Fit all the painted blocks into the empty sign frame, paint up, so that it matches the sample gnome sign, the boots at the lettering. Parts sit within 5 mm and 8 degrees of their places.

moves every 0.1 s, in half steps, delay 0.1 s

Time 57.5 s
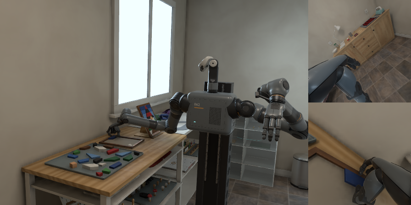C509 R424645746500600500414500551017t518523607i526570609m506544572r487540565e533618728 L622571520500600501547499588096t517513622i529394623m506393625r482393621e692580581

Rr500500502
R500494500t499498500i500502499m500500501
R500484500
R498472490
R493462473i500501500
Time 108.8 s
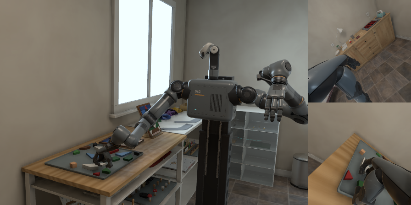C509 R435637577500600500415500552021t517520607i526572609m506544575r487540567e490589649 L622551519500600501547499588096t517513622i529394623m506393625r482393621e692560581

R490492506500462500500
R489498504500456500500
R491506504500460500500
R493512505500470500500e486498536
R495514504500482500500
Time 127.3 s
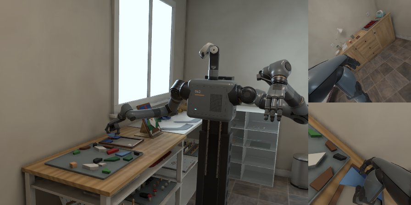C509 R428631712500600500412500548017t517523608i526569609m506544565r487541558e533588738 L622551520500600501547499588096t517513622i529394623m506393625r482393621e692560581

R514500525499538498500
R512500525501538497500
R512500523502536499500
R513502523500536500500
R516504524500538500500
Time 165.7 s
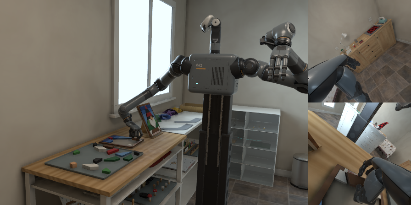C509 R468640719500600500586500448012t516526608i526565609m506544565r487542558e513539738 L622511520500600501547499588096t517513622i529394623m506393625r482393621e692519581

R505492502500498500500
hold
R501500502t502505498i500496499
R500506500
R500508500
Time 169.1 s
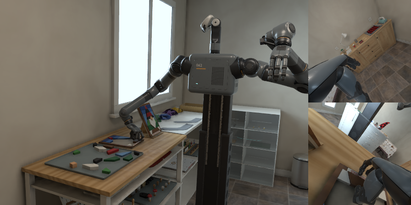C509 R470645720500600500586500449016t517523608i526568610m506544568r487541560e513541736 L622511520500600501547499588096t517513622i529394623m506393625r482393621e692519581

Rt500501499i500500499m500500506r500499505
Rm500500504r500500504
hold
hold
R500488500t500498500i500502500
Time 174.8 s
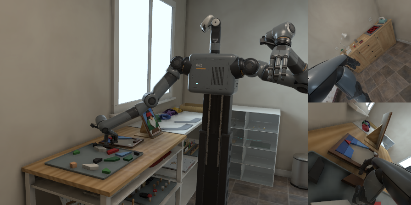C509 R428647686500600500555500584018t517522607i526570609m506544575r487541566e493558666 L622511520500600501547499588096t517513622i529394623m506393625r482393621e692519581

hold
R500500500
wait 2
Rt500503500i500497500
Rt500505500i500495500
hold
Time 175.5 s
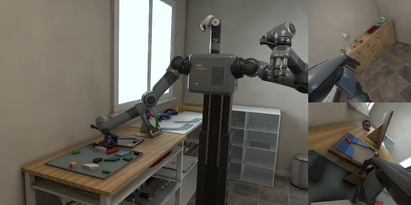C509 R428647686500600500555500584016t517523607i526569609m506544575r487541566e493558666 L622511520500600501547499588096t517513622i529394623m506393625r482393621e692519581

Rt500499500i500495500
Ri500499500
Rt500501499i500498499m500500498r500500499
Rt501504499i500498499m500500497r500500497
Rt501505499i500497499
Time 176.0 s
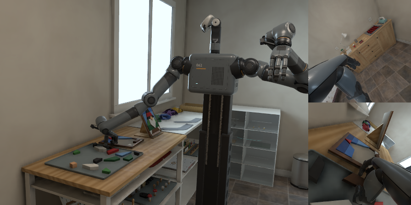C509 R428647686500600500555500584014t517523608i526565609m506544575r487541566e493558666 L622511520500600501547499588096t517513622i529394623m506393625r482393621e692519581

Rt500504499m500500497r500500497
Ri500496499m500500497r500500497
Rm500500497
R500500500m500500497r500500497
R500490500
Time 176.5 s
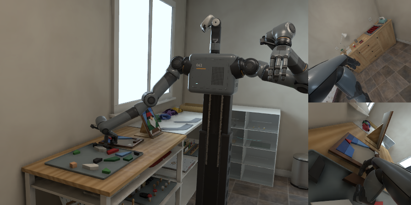C509 R428647686500600500555500584012t517526608i526565609m506544569r487541561e493558666 L622511520500600501547499588096t517513622i529394623m506393625r482393621e692519581

R500476500m500500497r500501498
R496456506
R492444512499504498500
R474456536499510498500m500501498r500501499
R455478559500516500500
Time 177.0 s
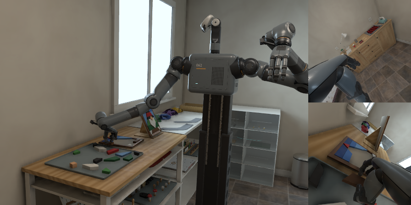C509 R426637688500600500557500582012t517526608i526565609m506544566r487542559e494559669 L622511520500600501547499588096t517513622i529394623m506393625r482393621e692519581

R451486578500514500500
R459476596500502500500
R472468591500486500500
R498470559500476500500
R521476530500472500500e572572540
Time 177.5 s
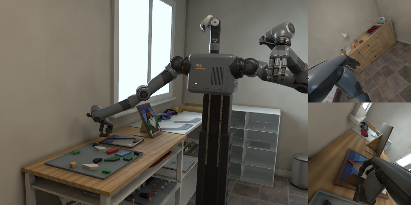C509 R415631710501600499557500582012t517526608i526565609m506545565r487542558e486553678 L622511520500600501547499588096t517513622i529394623m506393625r482393621e692519581

R528478521503470501500
R526480517502470499500
R535480516500460500500
R552476516500444500500
R572480512500436500500
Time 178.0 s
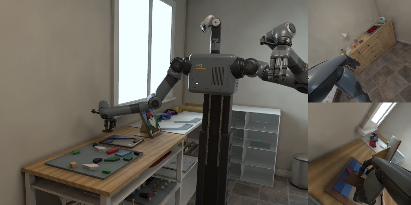C509 R424624716500600500526500596012t517526608i526565609m506545565r487542558e510569689 L622511519500600501547499588096t517513622i529394623m506393625r482393621e692519581

R589492501500432500500
R595512486500434500500e647514555
R592538472500438500500e634492567
R584552467499438498500e613466593
R575550472497432499500e585440621
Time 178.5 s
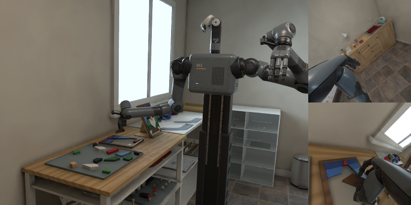C509 R447627713500600501466499594012t517526608i526565609m506545565r487542558e546570708 L623511520500600501547499588096t517513622i529394623m506393625r482393621e692519581

R565542480497428499500e555418633
R558532488497432499500e527410623
R548526491497442497500e515426587
R534522493497454497500e515450548
R520518496497468499500e510472524
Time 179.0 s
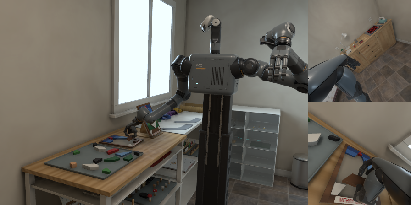C509 R462635709501600501419500558012t517526608i526565609m506545565r487542558e556551733 L622511520500600501547499588096t517513622i529394623m506393625r482393621e692519581

R510518498498482501500e504486511
R504514500
hold
R500502500
hold
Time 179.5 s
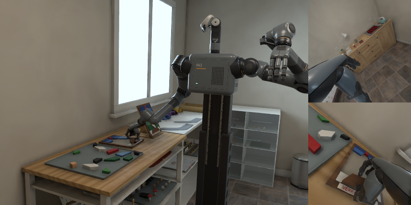C509 R464638709500600500412500548012t517526608i526565609m506545565r487542558e556550735 L622511520500600501547499588096t517513622i529394623m506393625r482393621e692519581

hold
hold
R501500502
R500500504500504500500
R500502504500506500500
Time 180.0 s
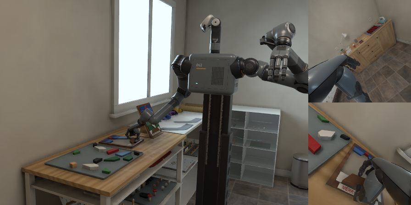C509 R464639709500600500413500549012t517526608i526565610m506545565r487542558e556550734 L622511520500600501547499588096t517513622i529394623m506393625r482393621e692519581

R501506502500504500500t502502499i500495497
R500508500
R500508500
R500508500
R500508500
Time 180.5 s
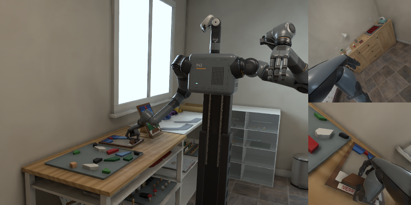C509 R464641709500600500414500551013t518526608i526565609m506545565r487542558e556551733 L622511520500600501547499588096t517513622i529394623m506393625r482393621e692519581

R500506500
R504504500
R504502500
R503504501
R500504500
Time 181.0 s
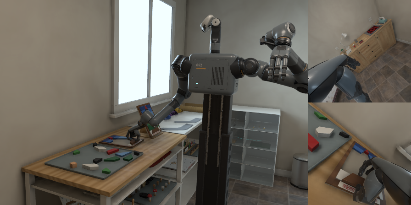C509 R465642709500600500414500551013t518526608i526565609m506545565r487542558e557551733 L622511520500600501547499588096t517513622i529394623m506393625r482393621e692519581

R494502502
R493502505
R496504501
R498506501
R500508500
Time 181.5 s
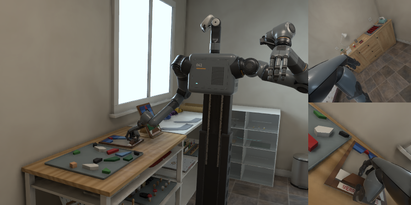C509 R464643710500600500414500551013t518526608i526565609m506545565r487542558e556552732 L622511520500600501547499588096t517513622i529394623m506393625r482393621e692519581

R500508500
R501506502
R503506501t500502499
R503504497
R502502495
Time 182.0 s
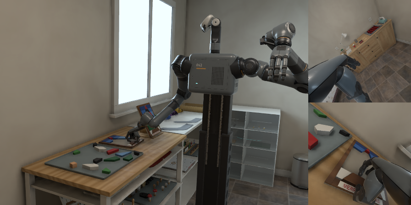C509 R464645710500600500414500551013t518526608i526565609m506545565r487542558e556553732 L622511520500600501547499588096t517513622i529394623m506393625r482393621e692519581

hold
hold
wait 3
Rt500501499i500498499
Rt500501500i500499500
Rt500499500i500501500
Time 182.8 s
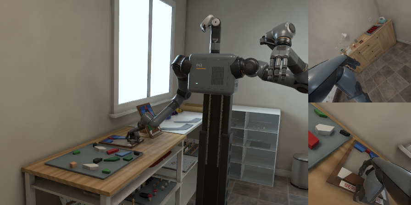C509 R464645709500600500414500551013t517526608i526565609m506545565r487542558e556553732 L622511520500600501547499588096t517513622i529394623m506393625r482393621e692519581

Rt500498500i500502500
hold
Ri500502500m500499504r500499503
Rm500499507r500499505
Ri500501500m500499507r500498506
Rm500500506r500499505
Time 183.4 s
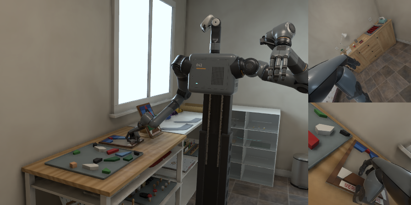C509 R464645709500600500414500551015t517524608i526568609m506543570r487541562e556553732 L622511520500600501547499588096t517513622i529394623m506393625r482393621e692519581

Rr500499504
hold
R500494500t500495500i501505500m500500501
R500484500t500491500i501509500
R492472497500496500500
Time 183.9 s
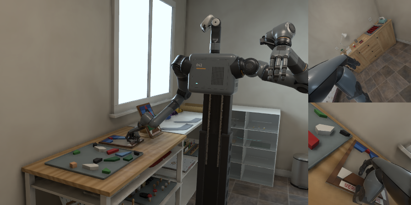C509 R464644709500600500414500551019t517521608i526571609m506544574r487540566e556552732 L622511520500600501547499588096t517513622i529394623m506393625r482393621e692519581

R477460492500488500500e483480526
R460448486500476500500i500502500e465470536
R440440479500464500500e445462541
R425434474500456500500e427452544
R423430468500450500500e416442544
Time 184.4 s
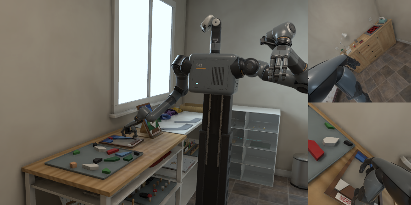C509 R453630705500600500405500531029t517515608i527577609m506543574r487540567e545543742 L622511520500600501547499588096t517513622i529394623m506393625r482393621e692519581

R427428462500448500500e412430539
R435424455500444500500
R447426448500442500500
R462430438498440501500e427422512
R484436429497440499500e448440504
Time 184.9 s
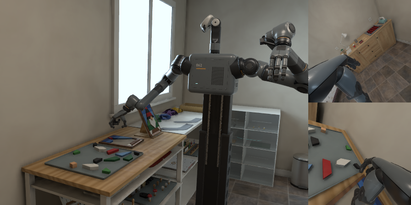C509 R436611693500600501402500479029t517515608i527578609m506543574r487540567e521522749 L622511520500600501547499588096t517513622i529394623m506393625r482393621e692519581

R509444421499440498500e463456500
R529454415500438500500e468466496
R538468418500436500500e465468493
R540480422500434500500e456466487
R538490427500432500500e449470480
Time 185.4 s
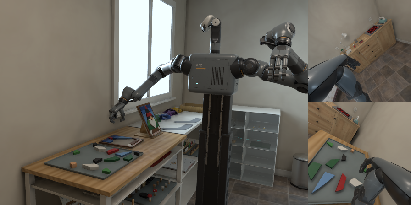C509 R441598671500600501431500427029t517515608i527578609m506543574r487540567e511512747 L622511520500600501547499588096t517513622i529394623m506393625r482393621e692519581

R536500434499430498500e447478474
R535512441499430498500e455504473
R533526444500430500500e461542466
R530542447499430498500e460558458
R527556448499430498500
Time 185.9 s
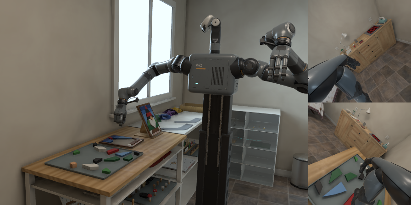C509 R450602653499600501491501400029t517515608i527578609m506543574r487540567e498517739 L622511520500600501547499588096t517513622i529394623m506393625r482393621e692519581

R519568451500432500500
R514576455500434500500
R515582457500436500500
R514582460500438500500
R511578463500444500500
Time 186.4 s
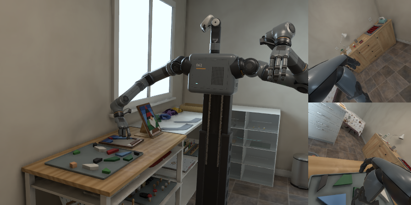C509 R456622640500600500552500414029t517515608i527578609m506543574r487540567e487535718 L622511520500600501547499588096t517513622i529394623m506393625r482393621e692519581

R507568469500454500500
R506556476500464500500
R504542483499476503500
R501526493499488503500
R501514497
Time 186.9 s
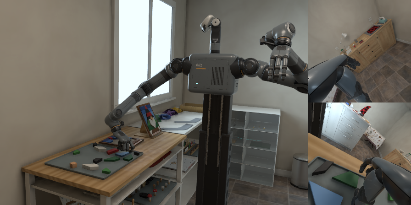C509 R458638633500600500578500437029t517515608i527578609m506543574r487540567e486546703 L622511519500600501547499588096t517513622i529394623m506393625r482393621e692519581

R502504499500498500500
hold
hold
hold
hold
hold
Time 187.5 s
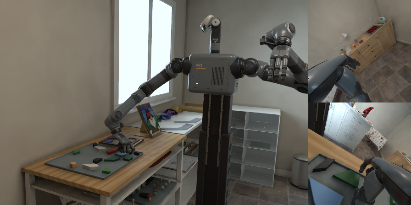C509 R458639633500600500579500439029t517515608i527578609m506543574r487540567e486546702 L622511520500600501547499588096t517513622i529394623m506393625r482393621e692519581

R505504502
R510508503500502500500
R519514505
R525520507
R520526507
R512528504500502500500
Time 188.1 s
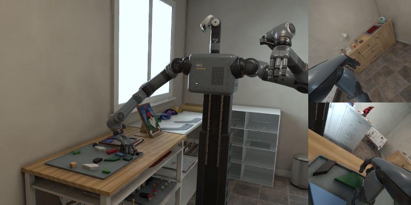C509 R462643634500600500579500438029t517515608i527578609m506543574r487540567e488548704 L622511520500600501547499588096t517513622i529394623m506393625r482393621e692519581

R504520500
R500512500
R500506500
hold
hold
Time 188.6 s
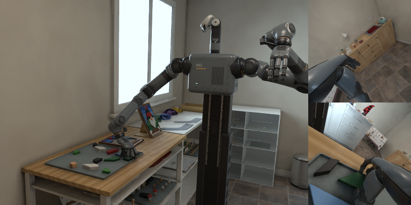C509 R463647635500600500578500437029t517515608i527577608m506543574r487540567e488549702 L622511520500600501547499588096t517513622i529394623m506393625r482393621e692519581

Rt500505500i500496501
hold
Ri500495501
Rt500499500i500500501
Rt500501499i500498499r500500499
Rt501503499i500497499m500500497r500500497
hold
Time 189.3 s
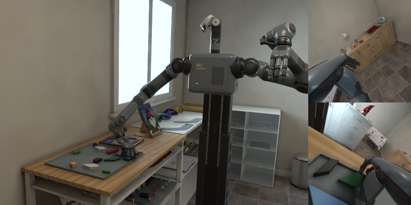C509 R463647634500600500578500437024t517518608i526574609m506543574r487540566e489549702 L622511520500600501547499588096t517513622i529394623m506393625r482393621e692519581

Rt501504499i500496499m500500497r500500497
Rm500500497r500500497
Rm500500497r500500497
Rt500503500m500500497r500500497
R500496500m500500497
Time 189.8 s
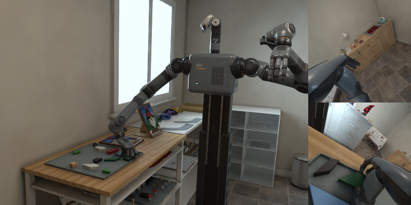C509 R463647635500600500578500437023t517519607i526574608m506544569r487540561e489549702 L622511520500600501547499588096t517513622i529394623m506393625r482393621e692519581

R500484500
R498466501501502502500i500496499m500500498r500501498
R495448504501506502500
R478442509500520500500t501504499m500501498r500501499e490462539
R452448519499544498500
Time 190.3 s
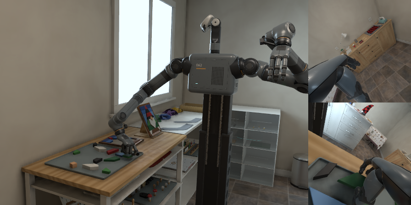C509 R462638635499600500575501434023t517519608i526573608m506544566r487541558e487543709 L622511520500600501547499588096t517513622i529394623m506393625r482393621e692519581

R432454525499560498500
R426456530498564501500
R426456530498566501500
R426456532500568500500
R429456533500568500500
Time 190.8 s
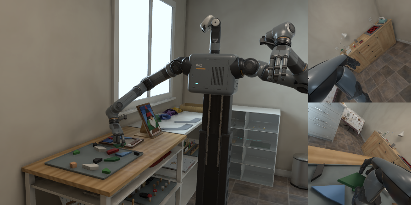C509 R443626643500600500527500404023t517519608i526573609m506545565r487541558e489534721 L622511520500600501547499588096t517513622i529394623m506393625r482393621e692519581

R432458534500570500500e503454533
R432460536501570502500
R433462538501570502500
R438464540498570501500
R443466540498572501500e520496524
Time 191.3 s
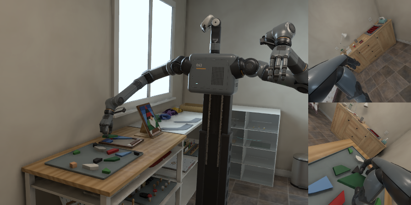C509 R424614653500600501461501408023t517519608i526573609m506545565r487541558e489522729 L622511520500600501547499588096t517513622i529394623m506393625r482393621e692519581

R456472546500570500500e543536528
R470478555501572502500e561560528
R487488570501572502500
R507496581501570502500
R526504591501568502500
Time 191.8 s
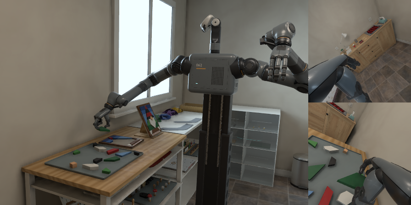C509 R416608668500600499412500452023t517519608i526573609m506545565r487541558e505535736 L622511520500600501547499588096t517513622i529394623m506393625r482393621e692519581

R539510597503564501500
R550516598502560499500
R556520598502556499500
R562524596502552499500e590522509
R566528596502548499500e587514506
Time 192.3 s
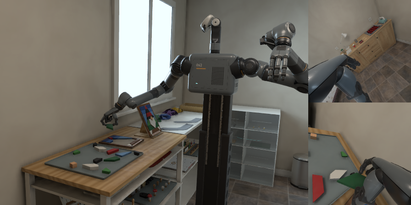C509 R428610695499600500400499507023t517519608i526573609m506545565r487541558e530545740 L622511520500600501547499588096t517513622i529394623m506393625r482393621e692519581

R568534595501544497500
R571540590499540498500
R572548583500534500500
R572558579502528499500e572506486
R570564567502520499500e561502484
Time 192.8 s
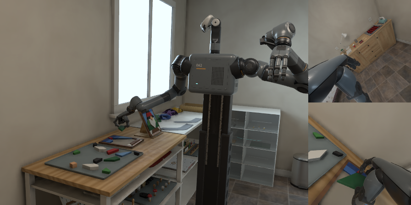C509 R447621719499600499410499543023t517519608i526573609m506545565r487541558e553547738 L622511520500600501547499588096t517513622i529394623m506393625r482393621e692519581

R565568556500512500500
R551562542500506500500
R539554527
R522540513
R511526506
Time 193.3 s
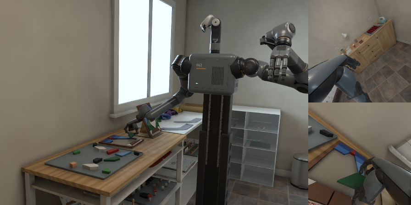C509 R462637732499600500414500551023t517519608i526573609m506545565r487541558e562550733 L622511520500600501547499588096t517513622i529394623m506393625r482393621e692519581

R503514501
hold
R500500500
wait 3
R500498500
R503496501499498498500
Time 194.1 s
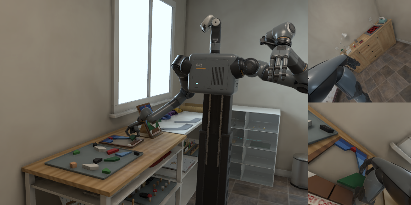C509 R462640732499600500414499551023t517519608i526573609m506545565r487541558e562550732 L622511520500600501547499588096t517513622i529394623m506393625r482393621e692519581

hold
R500502500
R500506500t500504499r500501499
R500508500
R500508500
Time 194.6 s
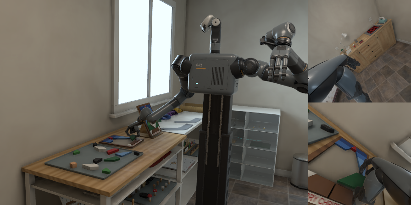C509 R463640732500600500413500550023t517519608i526573609m506545565r487542558e562550732 L622511520500600501547499588096t517513622i529394623m506393625r482393621e692519581

R500508500
R500508500
R500506500
R500506500
R501506502
